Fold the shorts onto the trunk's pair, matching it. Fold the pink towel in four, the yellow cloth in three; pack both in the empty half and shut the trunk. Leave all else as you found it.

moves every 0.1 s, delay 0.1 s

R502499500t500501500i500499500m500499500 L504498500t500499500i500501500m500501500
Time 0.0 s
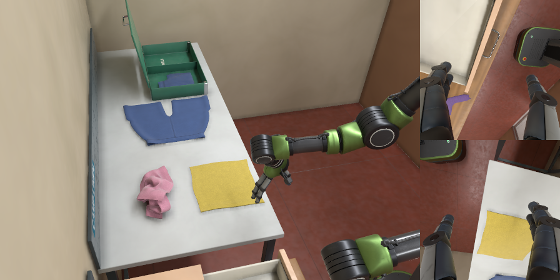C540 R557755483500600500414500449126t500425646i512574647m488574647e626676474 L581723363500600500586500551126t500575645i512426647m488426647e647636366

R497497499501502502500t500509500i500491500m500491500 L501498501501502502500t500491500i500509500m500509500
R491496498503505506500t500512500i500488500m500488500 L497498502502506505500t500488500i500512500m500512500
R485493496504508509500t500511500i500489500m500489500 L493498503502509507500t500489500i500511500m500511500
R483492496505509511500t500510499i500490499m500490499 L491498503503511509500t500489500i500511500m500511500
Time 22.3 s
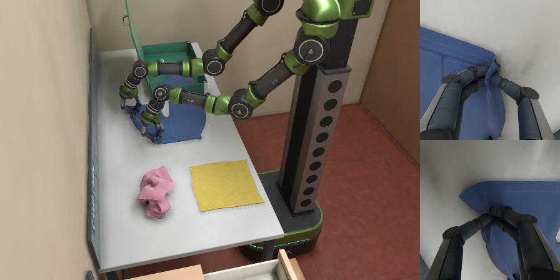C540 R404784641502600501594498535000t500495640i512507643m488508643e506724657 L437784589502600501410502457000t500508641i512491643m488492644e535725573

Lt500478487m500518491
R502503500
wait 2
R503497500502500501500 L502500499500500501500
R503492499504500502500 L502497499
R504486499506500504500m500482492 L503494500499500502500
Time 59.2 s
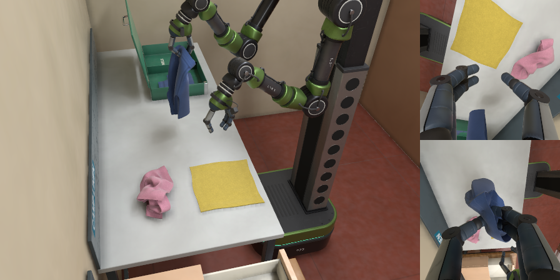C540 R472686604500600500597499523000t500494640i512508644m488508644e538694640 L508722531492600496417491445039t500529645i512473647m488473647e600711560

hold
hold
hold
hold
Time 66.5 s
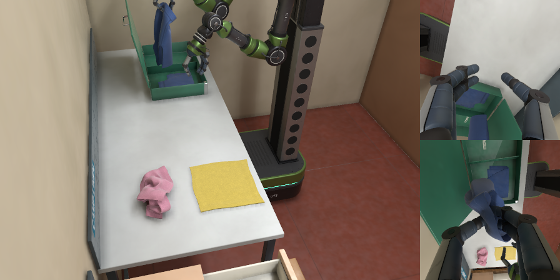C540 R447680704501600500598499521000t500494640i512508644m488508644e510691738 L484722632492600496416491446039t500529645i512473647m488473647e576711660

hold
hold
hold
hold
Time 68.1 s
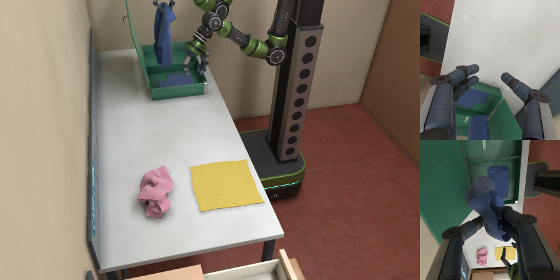C540 R447680705501600500598499521000t500494640i512508644m488508644e510691738 L484722632492600496416491446039t500529645i512473647m488473647e576711660

hold
hold
hold
hold
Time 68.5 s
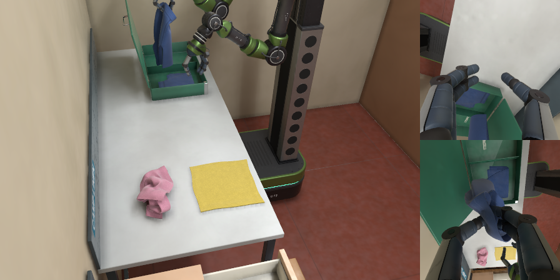C540 R447680705501600500598499521000t500494640i512508644m488508644e510691738 L484722632492600496416491446039t500529645i512473647m488473647e576711660

hold
hold
hold
hold
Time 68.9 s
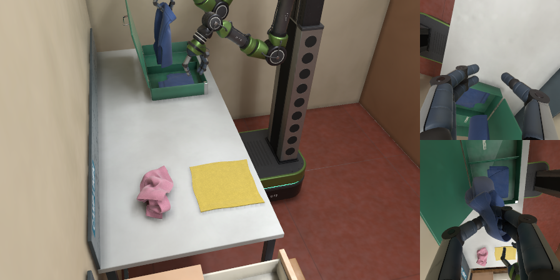C540 R447680705501600500598499521000t500494640i512508644m488508644e510691738 L484722632492600496416491446039t500529645i512473647m488473647e576711660

hold
hold
hold
hold
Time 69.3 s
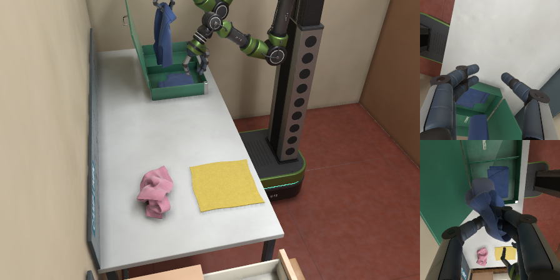C540 R447680705501600500598499521000t500494640i512508644m488508644e510691738 L484722632492600496416491446039t500529645i512473647m488473647e576711660

hold
hold
hold
hold
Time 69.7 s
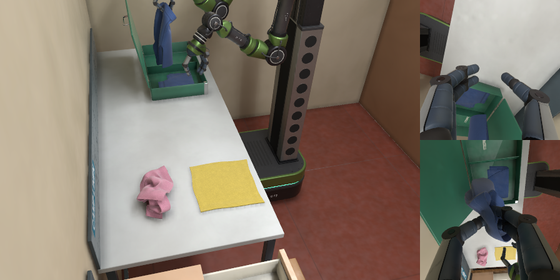C540 R447680705501600500598499521000t500494640i512508644m488508644e510691738 L484722632492600496416491446039t500529645i512473647m488473647e576711660

hold
hold
hold
hold
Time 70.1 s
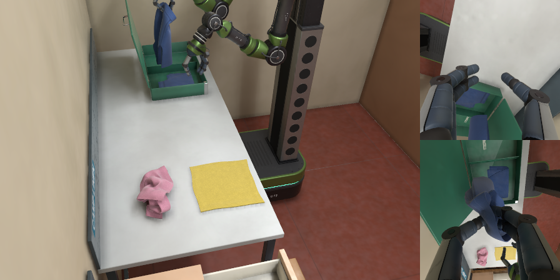C540 R447680705501600500598499521000t500494640i512508644m488508644e510691738 L484722632492600496416491446039t500529645i512473647m488473647e576711660

hold
hold
hold
hold
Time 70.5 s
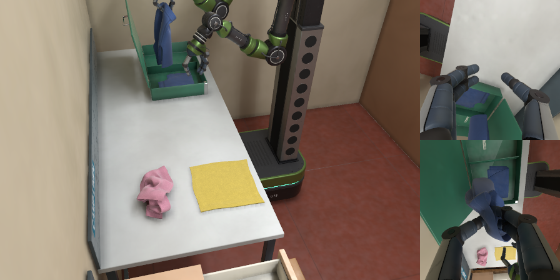C540 R447680705501600500598499521000t500494640i512508644m488508644e510691738 L484722632492600496416491446039t500529645i512473647m488473647e576711660

hold
hold
R499506500
R496513498
R494520497
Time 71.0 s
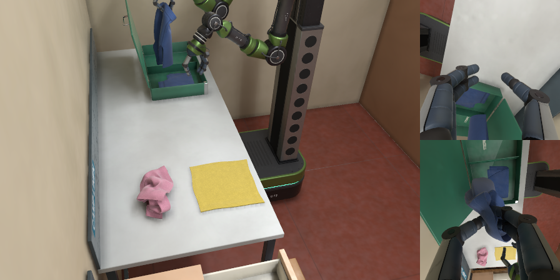C540 R447680705501600500598499521000t500494640i512508644m488508644e510691738 L484722632492600496416491446039t500529645i512473647m488473647e576711660

R494522497
R495524498
R495524498
R496524498499500501500
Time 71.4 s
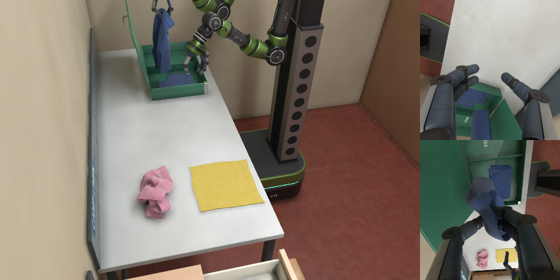C540 R444687704501600500598499521000t500494640i512508644m488508644e512693740 L484722632492600496416491446039t500529645i512473647m488473647e576711660

R497524498
R499524499
R501525499
R502525500
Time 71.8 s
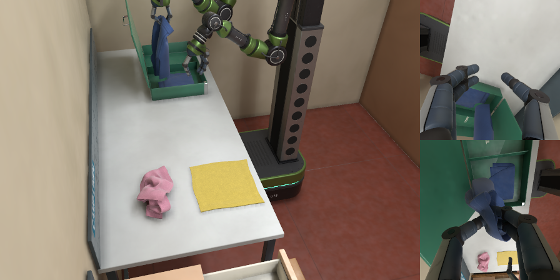C540 R443697703500600500598500521000t500494640i512508644m488508644e516696742 L484722632492600496416491446039t500529645i512473647m488473647e576711660

R503525500
R505522501
R508520502
R512516503
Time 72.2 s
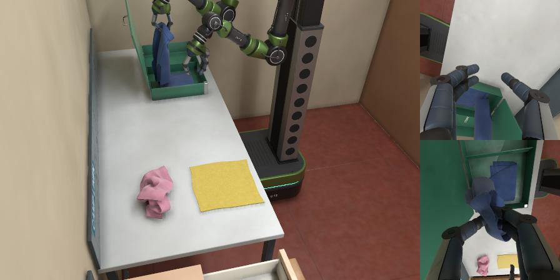C540 R443705702500600500598500521000t500494640i512508644m488508644e520699744 L484722632492600496416491446039t500529645i512473647m488473647e576711660

R516513504
R520510505
R522510506
R523510506
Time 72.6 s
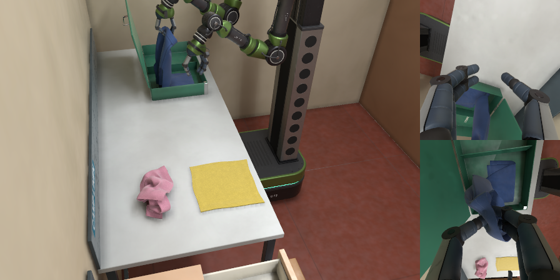C540 R448710703500600499598500521000t500494640i512508644m488508644e525702747 L484722632492600496416491446039t500529645i512473647m488473647e576711660

R522511506
R521512506
R520513505
R519513505
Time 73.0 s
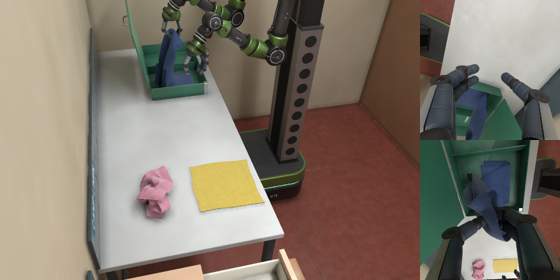C540 R454714705500600499598500521000t500494640i512508644m488508644e532705750 L484722632492600496416491446039t500529645i512473647m488473647e576711660

R519513505
R518512505
R518512505
R517511504
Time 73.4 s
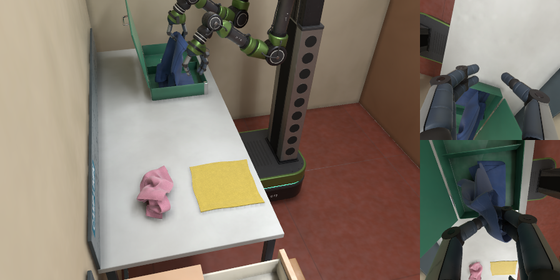C540 R460718706500600499598500521000t500494640i512508644m488508644e538708754 L484722632492600496416491446039t500529645i512473647m488473647e576711660

R515510504
R511507503
hold
hold
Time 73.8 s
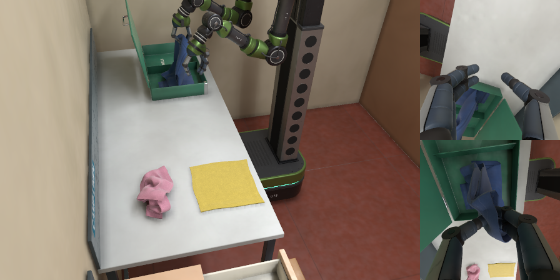C540 R466723708500600499598500521000t500494640i512508644m488508644e543709757 L484722632492600496416491446039t500529645i512473647m488473647e576711660

hold
hold
hold
hold
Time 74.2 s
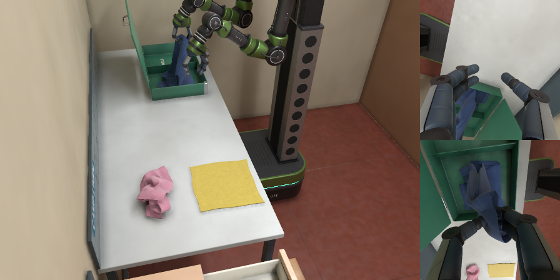C540 R466723708500600499598500521000t500494640i512508644m488508644e544709757 L484722632492600496416491446039t500529645i512473647m488473647e576711660

hold
hold
hold
hold
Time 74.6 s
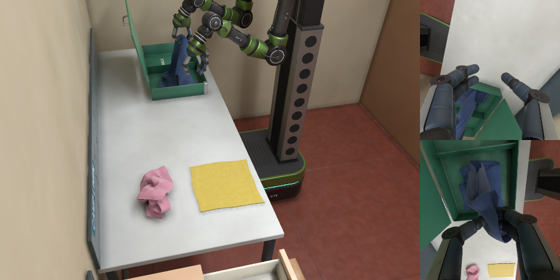C540 R466723708500600499598500521000t500494640i512508644m488508644e544709757 L484722632492600496416491446039t500529645i512473647m488473647e576711660

hold
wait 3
R505500502
R510501504
R514502505
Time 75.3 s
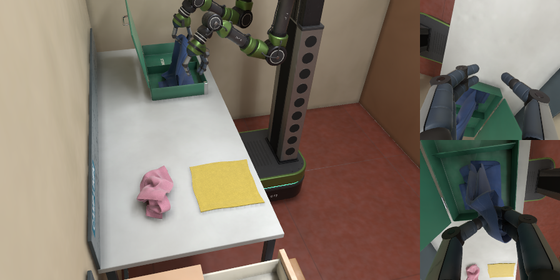C540 R466723708500600499598500521000t500494640i512508644m488508644e544709757 L484722632492600496416491446039t500529645i512473647m488473647e576711660

R515503505
R516504505
R517505505
R518506505
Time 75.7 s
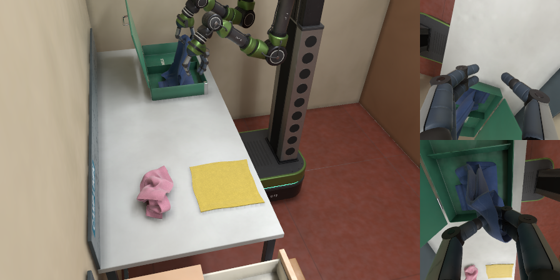C540 R471724709500600499598500521000t500494640i512508644m488508644e548710760 L484722632492600496416491446039t500529645i512473647m488473647e576711660

R518506506
R518507506
R519508506
R520510505
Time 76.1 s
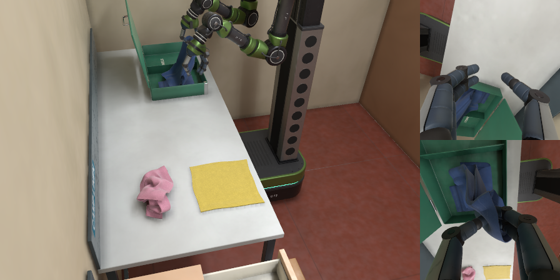C540 R477727711500600499598500521000t500494640i512508644m488508644e553711764 L484722632492600496416491446039t500529645i512473647m488473647e576711660

R520511505
R519512505
R517513504
R513514503
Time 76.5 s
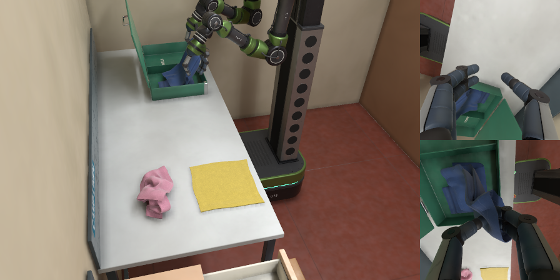C540 R482730712500600499598500521000t500494640i512508644m488508644e558712768 L484722632492600496416491446039t500529645i512473647m488473647e576711660

R509515503
R505515501
R503516501
R502516500
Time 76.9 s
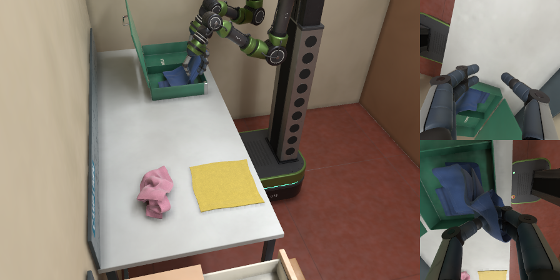C540 R486735713500600499598500521000t500494640i512508644m488508644e562712772 L484722632492600496416491446039t500529645i512473647m488473647e576711660

R502516501
R502516501
R502515501
hold
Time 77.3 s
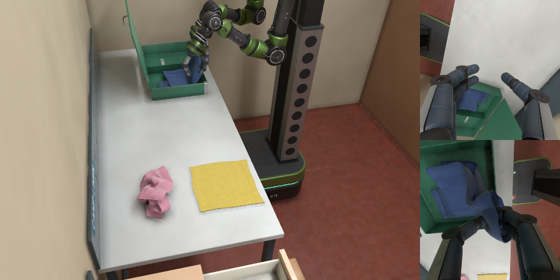C540 R487741713500600500598500521000t500494640i512508644m488508644e564711774 L484722632492600496416491446039t500529645i512473647m488473647e576711660

R501504500
hold
hold
hold
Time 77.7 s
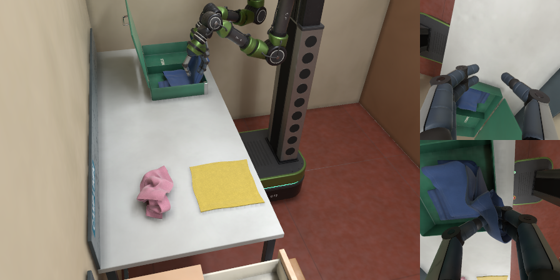C540 R487744713500600499598500521000t500494640i512508644m488508644e565711774 L484722632492600496416491446039t500529645i512473647m488473647e576711660

hold
R496501499
R490503498500501499500
R485505497
R483506497501500499500
R482506496501500499500
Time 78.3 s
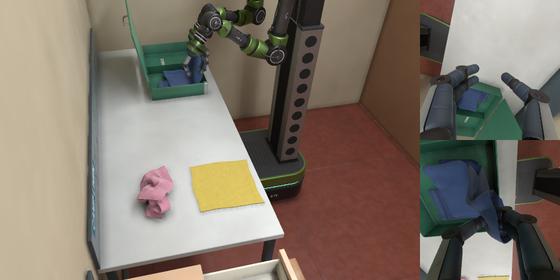C540 R484745712501600499598499520000t500494640i512508644m488508644e563712772 L484722632492600496416491446039t500529645i512473647m488473647e576711660

R481507495
R479507495500500499500
R478508495500500498500
R477508495
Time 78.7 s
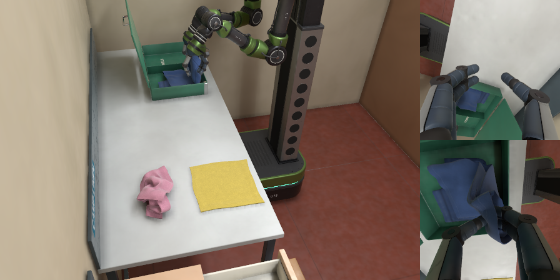C540 R477747711502600500598498520000t500494640i512508644m488508644e558712768 L484722632492600496416491446039t500529645i512473647m488473647e576711660

R476508495501500498500
R475509494501500498500
R474509494501499497500
R474510494
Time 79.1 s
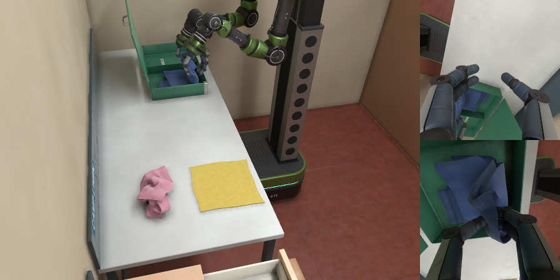C540 R469750709505600501598495520000t500494640i512508644m488508644e551711763 L484722632492600496416491446039t500529645i512473647m488473647e576711660

R474511494500500497500
R475513494500500497500
R475515494501500497500
R476517494501500498500
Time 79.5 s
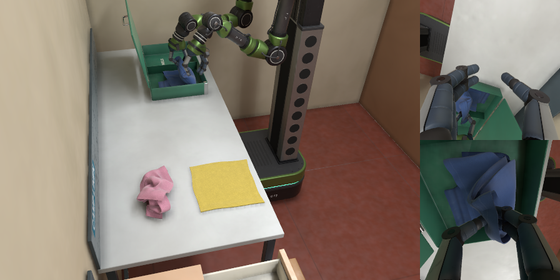C540 R461754707509600502597491521000t500494640i512508644m488508644e543709758 L484722632492600496416491446039t500529645i512473647m488473647e576711660

R477517495501500498500
R479517496500500498500
R481517496500500498500
R484516496
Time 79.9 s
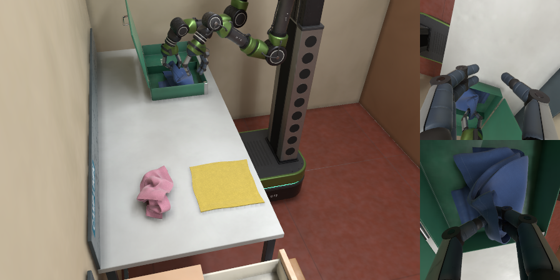C540 R452761705513599503597487520000t500494640i512508644m488508644e535707754 L484722632492600496416491446039t500529645i512473647m488473647e576711660

R486515497500500499500
R488515498500500499500
R488514498500500499500
R490513498500500499500
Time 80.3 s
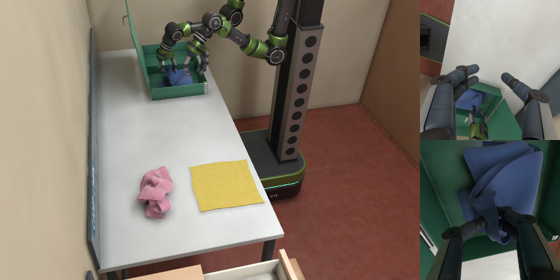C540 R446766704515599503597485520000t500494640i512508644m488508644e529704751 L484722632492600496416491446039t500529645i512473647m488473647e576711660

R492512498500500499500
R494511499
R495509499
R497506500
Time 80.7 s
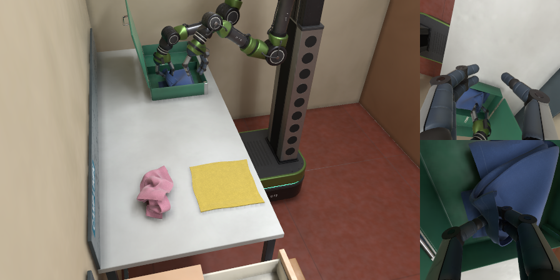C540 R443771703516599503597483520000t500494640i512508644m488508644e525702749 L484722632492600496416491446039t500529645i512473647m488473647e576711660

R500503500500500500500
hold
R501499500
hold
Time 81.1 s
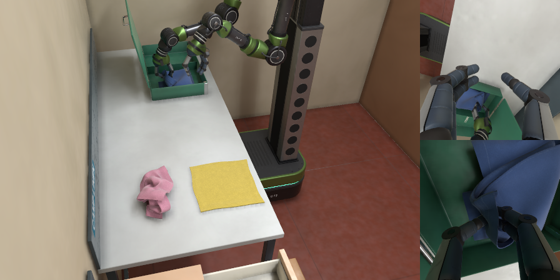C540 R442773703517599503596483520000t500494640i512508644m488508644e524702748 L484722632492600496416491446039t500529645i512473647m488473647e576711660

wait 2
R499499500500500503500
R498499500499500505500t500513493i500487494m500488494
R498499500498500508500t500499501i500499500m500500499
R497499500498500508500t500488505i500509502m500509502
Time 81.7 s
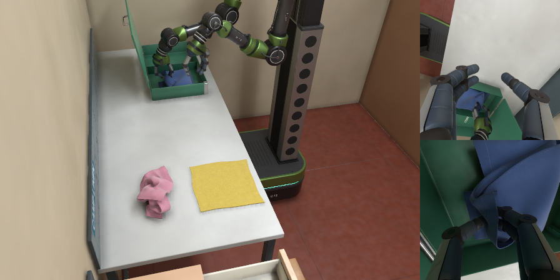C540 R442773703514599503597485520000t500494640i512508644m488508644e524702748 L484722632492600496416491446039t500529645i512473647m488473647e576711660

R497499500498499509500t500485505i500511502m500511502
R496498499498499509500t500486504i500511502m500511503
R497499500498500509500i500508501m500507501
R496498499497500509500t500497500i500503500
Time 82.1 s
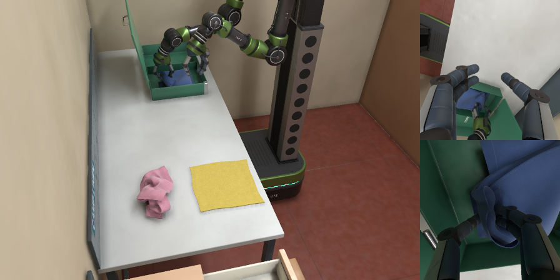C540 R440773702504600501598495521021t500480646i512518646m488518646e528704750 L484722632492600496416491446039t500529645i512473647m488473647e576711660

R496498498497501510500m500501500
R496498496497501511500t500501499
R497498494497502511500
R497498491497502511500
